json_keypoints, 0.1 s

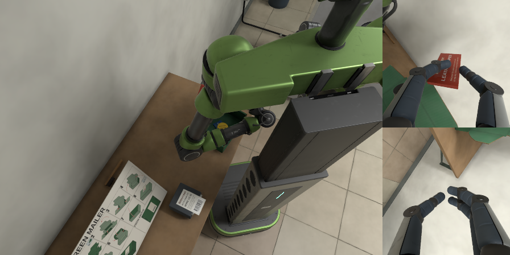R 549 -175 1026, 15 78 -61, -34 62 71, 4, tips 0 -11 145, 12 11 147, -12 10 146. L 239 202 1167, 36 93 -3, 63 -22 75, 34, tips 0 34 145, 12 0 144, -12 -35 147. Base. Camera -374 395 2043, 48 -7 -88, -17 -99 -1
{"right": {"points": [530.7, -268.2, 1099.0, 552.9, -182.2, 1017.5, 544.7, -167.1, 1034.7], "thumb": [0.0, -11.0, 145.4], "index": [11.5, 10.6, 146.6], "middle": [-11.5, 10.1, 146.5]}, "left": {"points": [196.5, 90.0, 1170.3, 256.1, 196.2, 1187.4, 222.2, 208.0, 1147.2], "thumb": [0.0, 33.7, 145.0], "index": [11.5, 0.2, 143.6], "middle": [-11.5, -34.7, 146.7]}, "base": [0.0, 0.0, 0.000]}

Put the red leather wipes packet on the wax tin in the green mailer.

{"right": {"points": [530.6, -268.4, 1099.0, 552.7, -182.2, 1017.6, 544.6, -167.4, 1034.7], "thumb": [0.0, -11.2, 145.4], "index": [11.5, 9.9, 146.7], "middle": [-11.5, 9.7, 146.4]}, "left": {"points": [165.1, 45.7, 1128.8, 249.9, 132.3, 1139.2, 225.2, 150.6, 1115.2], "thumb": [0.0, 26.6, 144.1], "index": [11.5, 0.5, 143.4], "middle": [-11.5, -23.7, 144.8]}, "base": [0.0, -0.1, 0.000]}
